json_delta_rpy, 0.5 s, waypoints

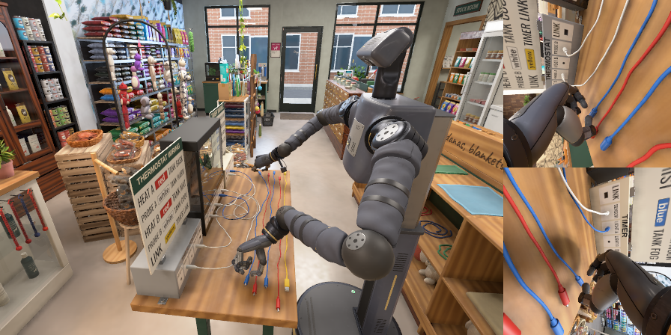R 490 -427 901, 19 -59 -78, 95 30 1, 7, tips 18 31 106, 18 63 108, 6 43 74, -10 41 66, -21 39 59. L 467 337 897, 7 62 -78, -99 12 0, 8, tips 18 -31 106, 18 -64 108, 6 -43 74, -10 -40 66, -21 -39 60. Base. Camera 388 901 1526, 10 -91 -41, -99 -11 0

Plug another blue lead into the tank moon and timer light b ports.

{"right": {"position": {"x": -1.4, "y": 0.3, "z": -18.3}, "rotation": {"roll": 0.0, "pitch": 0.0, "yaw": 2.2}, "thumb": {"thumb_x": 0.3, "thumb_y": 0.0, "thumb_z": -0.5}, "index": {"index_x": 0.0, "index_y": -0.2, "index_z": -0.1}, "middle": {"middle_x": 0.0, "middle_y": 0.1, "middle_z": 0.2}, "ring": {"ring_x": 0.0, "ring_y": 0.1, "ring_z": -0.6}, "little": {"little_x": -0.6, "little_y": 0.1, "little_z": -0.5}}, "left": {"position": {"x": -0.3, "y": 0.2, "z": -17.7}, "rotation": {"roll": -0.1, "pitch": 0.0, "yaw": -1.4}, "thumb": {"thumb_x": 0.7, "thumb_y": 0.1, "thumb_z": 0.1}, "index": {"index_x": 0.0, "index_y": 0.1, "index_z": -0.1}, "middle": {"middle_x": 0.0, "middle_y": -0.1, "middle_z": 0.2}, "ring": {"ring_x": 0.0, "ring_y": 0.0, "ring_z": 0.2}, "little": {"little_x": 0.4, "little_y": 0.0, "little_z": 0.0}}}
